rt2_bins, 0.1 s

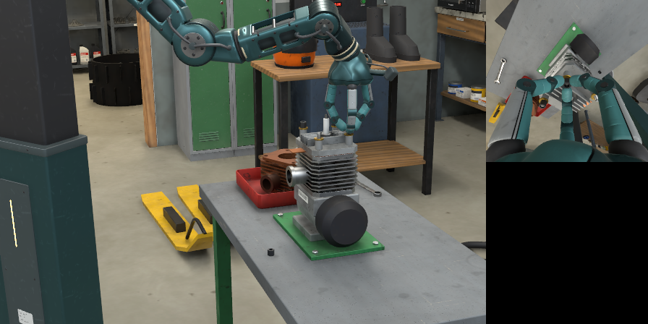R 360 -470 261, -1 0 -100, -89 46 1, 11, tips 0 -14 150, 12 7 150, -12 7 151. Base. Camera -1030 -1164 664, 78 55 -30, 57 -82 -3

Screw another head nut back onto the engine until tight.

0 128 128 128 128 129 170 230 128 125 130 131 130 130 126 129 129 128 128 128
